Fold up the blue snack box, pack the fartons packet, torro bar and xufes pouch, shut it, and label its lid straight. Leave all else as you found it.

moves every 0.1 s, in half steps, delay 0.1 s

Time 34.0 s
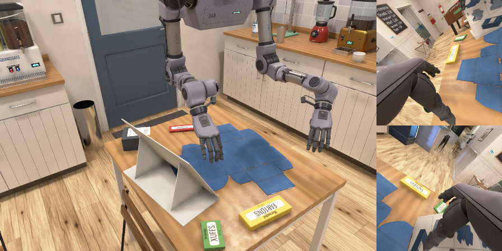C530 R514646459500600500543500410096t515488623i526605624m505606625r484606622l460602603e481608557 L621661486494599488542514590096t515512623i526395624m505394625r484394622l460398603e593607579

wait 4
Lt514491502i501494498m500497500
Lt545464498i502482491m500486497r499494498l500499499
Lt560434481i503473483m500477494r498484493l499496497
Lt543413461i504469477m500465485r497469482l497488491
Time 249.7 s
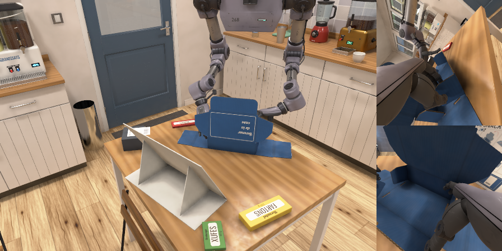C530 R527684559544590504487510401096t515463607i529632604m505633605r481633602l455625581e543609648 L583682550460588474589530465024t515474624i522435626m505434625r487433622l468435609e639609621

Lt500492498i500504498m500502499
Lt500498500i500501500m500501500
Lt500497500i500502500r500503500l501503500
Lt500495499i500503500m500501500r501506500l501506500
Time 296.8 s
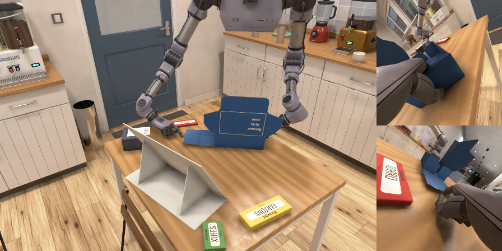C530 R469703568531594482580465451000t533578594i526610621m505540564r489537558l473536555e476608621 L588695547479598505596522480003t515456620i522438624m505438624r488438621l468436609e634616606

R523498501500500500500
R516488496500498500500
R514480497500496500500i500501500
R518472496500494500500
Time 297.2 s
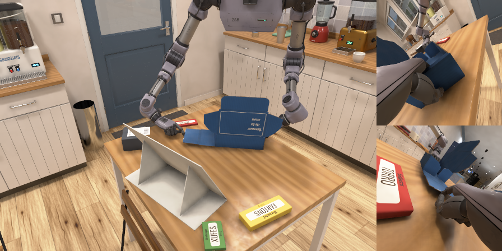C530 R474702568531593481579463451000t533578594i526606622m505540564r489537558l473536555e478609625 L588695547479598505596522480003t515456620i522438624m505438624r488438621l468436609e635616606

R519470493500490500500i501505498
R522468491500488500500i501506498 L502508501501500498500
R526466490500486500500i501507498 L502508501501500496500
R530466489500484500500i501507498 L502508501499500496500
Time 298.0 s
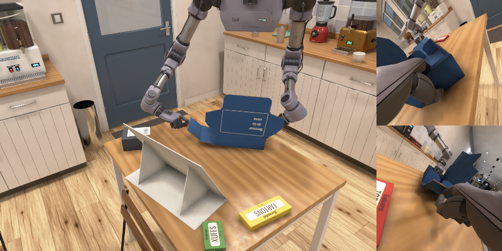C530 R483688564535593487587463467000t533578594i527613620m505540564r489537558l473536555e479608632 L589695547483598505596517480003t515457621i522438624m505439624r488439621l468436609e632616607

R559442480500480500500i500499500 L499510502500500498500
R568444482500482500500 Lt501479489i499518492m500505498
R572450483500484498500 Lt501478489i499517493m500504498r500503499l500501500
R576458484500488498500
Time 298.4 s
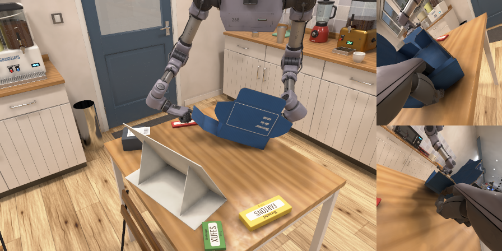C530 R495677560537593492590462480000t533578594i527613620m505540564r489537558l473536555e483610633 L589695547484599504597516481004t514459622i522440623m505440623r488440621l469437609e632616608

R575466486i500500499
R546480493i500499500 Lt502475488i499514495m500503500r500501500l500501500
R516492498i500499500 L497508503
hold
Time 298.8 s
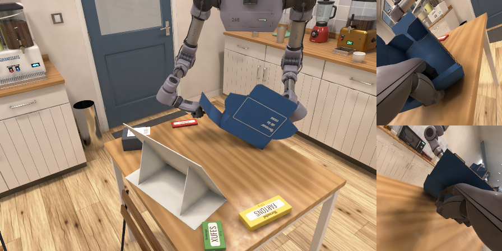C530 R509670557538592494591462485000t533578594i527611620m505540564r489537558l473536555e493614634 L589695547484599505597517481005t514461622i522441623m505440623r488441621l469438609e632616607

hold
R470514505i500500501
R441528510500504500500i500500501 Lt503474487r500502500
R422540516500508502500i500499500
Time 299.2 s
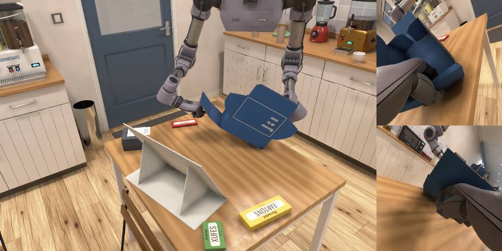C530 R508671558538592494591461485000t533578594i527611621m505540564r489537558l473536555e492614633 L589695547483598505597517481005t514461622i522441623m505440624r488441621l469438609e632616607

R425546520500514502500
R430552518500516500500
R433556520500518500500i500501499 Lr500504499
R443554520500522500500
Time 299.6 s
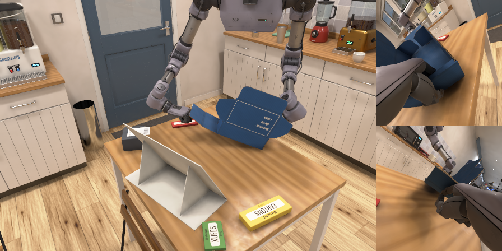C530 R492680561538592491589461478000t533578594i526609621m505540564r489537558l473536555e482610632 L588695547484599504597517481004t514459621i522440623m505439624r488440622l469438609e632616607

R448550523500524502500i500501500
R458546520500522502500
R465540517500520502500
R475536514500518502500
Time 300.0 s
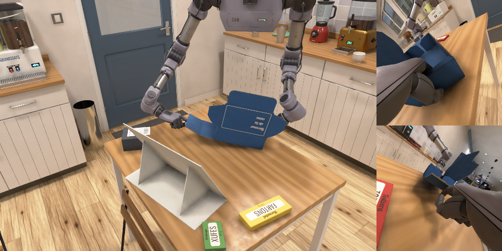C530 R481690565536592486585461464000t533578594i526610621m505540564r489537558l473536555e478608631 L588695547484599504597517480004t514457621i522439624m505439625r488439622l469438609e631616607

R482530512500514500500 Lt503479489i499517493m500506497r500507498
R494520508500510500500
hold
hold
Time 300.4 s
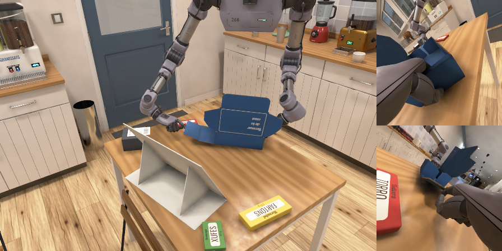C530 R477696567534592482581461455000t533578594i526610621m505540564r489537558l473536555e478608629 L588695547484599504597517480003t514456620i522438624m505438624r488439622l469438609e631616607

R500500500
L502508501t503484493i499513495m500505498r500506498
L495502503t501495498i500505499m500502500r500502499
L487496505t500501500i500499500m500499500r500499500l500499500
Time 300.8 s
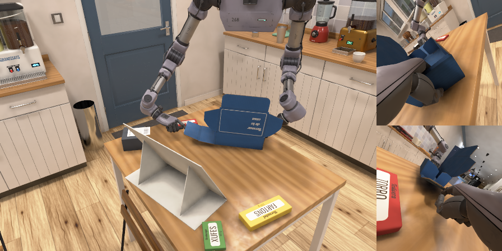C530 R477696567534592482581462455000t533578594i526610621m505540564r489537558l473536555e478608629 L588695547484599504597516480004t514457620i522438624m505438624r488439622l469438609e631616607

L486496503
L492498502500500502500i500499500m500499500r500499500l500498500
L500496498500498508500t500500499i500499500m500499500r500499500
L502492500501494514500t500502500i500497500m500497500r500497500l499497500
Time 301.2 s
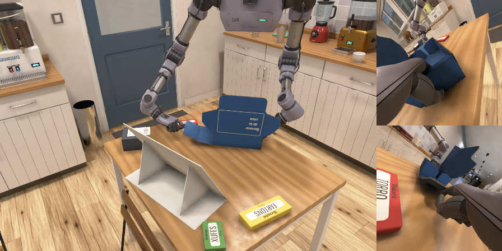C530 R477696567534592482581462455000t533578594i526610621m505540564r489537558l473536555e478608630 L586694548484599505597517480008t514459621i522436625m505437625r488437623l468436609e629616608

L502490500502494518500t500510501i501493500m500494500r499493500l499494500
L502492500502494518500t501515503r499493499
L502496500501496512500t501514503i500496501l499496500
Lt501504503i500500501m500501501r500504499l500502500
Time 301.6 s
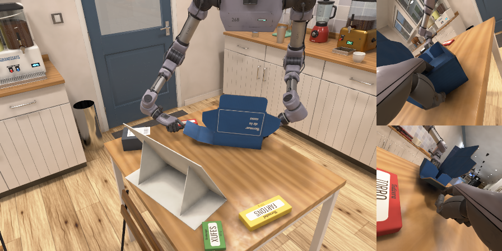C530 R477696567534592482581462455000t533578594i526610621m505540564r489537558l473536555e478608629 L586692548472596505595528484025t514470623i523430625m505431625r487431622l467431609e635615608

R500500500 L498506500t500498501i500503500m500504500l501504500
L498512500i500505500
L500514500t500499500i500501500m500501500
L500514500t501494499i500502500m500501500l500499500
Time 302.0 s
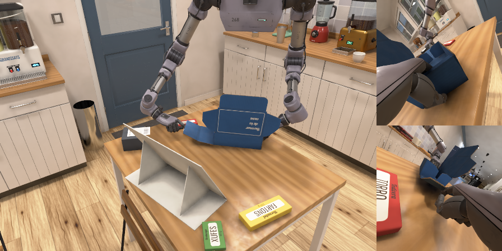C530 R477696567534592482581462455000t533578594i526610621m505540564r489537558l473536555e478608630 L586694548471596505594529485023t515471624i522433625m505434625r488435621l468434609e636615607

L500516500t501487496i500505498m500503499l500501500
L500518500t502482494i499509497m500505498
L502514500t501487496i499507498m500504499r500502500l500501500
Lt500497499i500501500m500501500r500503500
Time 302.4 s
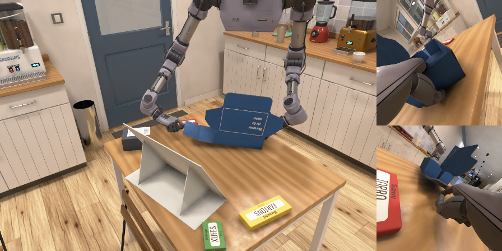C530 R477696567534592482581462455000t533578594i526610621m505540564r489537558l473536555e478608629 L586697548471596505594529485007t516460621i522438623m505438624r488436621l468435609e636616606

L500504502t500501501l500501500
Lt500498500i500504500m500501500r500502500
Lt501488496i499509498m500503499
Lt502479490i499514495m500506498l500502500
L500508502
L500510502t503478489i499516494m500507498r500502500l500502500
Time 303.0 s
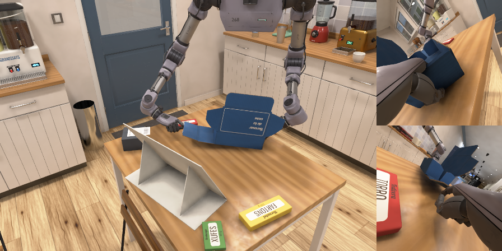C530 R477696567534592482581462455000t533578594i526610621m505540564r489537558l473536555e478608629 L586697548471596505594529485004t516458621i522439624m505439624r488439621l468436609e636616605

hold
Lr500502500l500502500
L500506502m500507497r500504498l500502500
L500504502
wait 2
L500500502t501488495i499508497m500504499r500501500
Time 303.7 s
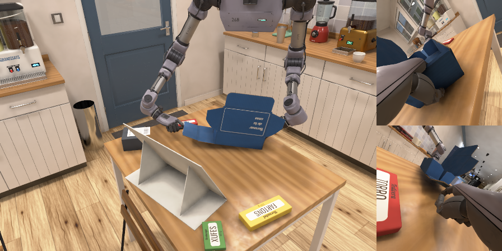C530 R477696567534592482581462455000t533578594i526610621m505540564r489537558l473536555e478608629 L586697548471596505594529484003t516458621i522439624m505439624r488440621l469438609e636616605

L500494502t500499500i500501500m500501500r500500501
L500490500t500501500i500499500m500499500r500499500l500499500
L500488500l500498500
L500486500t500500499i500499500m500499500r500498499
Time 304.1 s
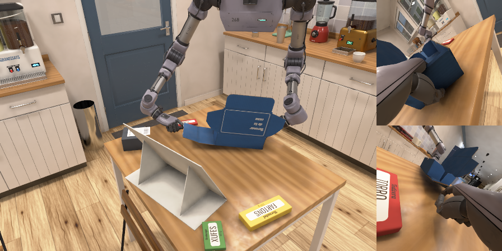C530 R477696567534592482581462455000t533578594i526610621m505540564r489537558l473536555e478608630 L586696548471596505594529485006t516459622i522438625m505439624r488440622l469438609e636616606

L500486500t500500499i500499500m500498500r500498500l500498500
L500488500t500504500i500495500m500495500r500495500l499495500
L500482500t500506501i500496500m500497500l499497500
L500456500t499511501i501493500m500495500r499494500l499495500
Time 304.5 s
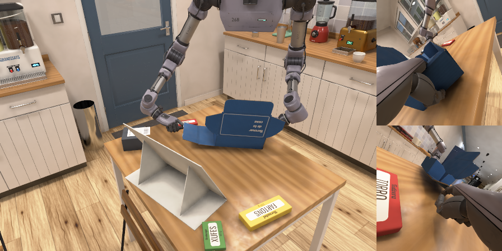C530 R477696567534592482581462455000t533578594i526610621m505540564r489537558l473536555e478608630 L586693548471596505594529485011t516462622i522436624m505436624r488437621l468435609e636615607

L500428500t499513502i501492501m500492501r499492501l499494500
L500414500t499514502i501489501m500489501r499490501l498491500
L500416500t500511502i501493501r499492500
L500446500t500507501i500497500l499495500
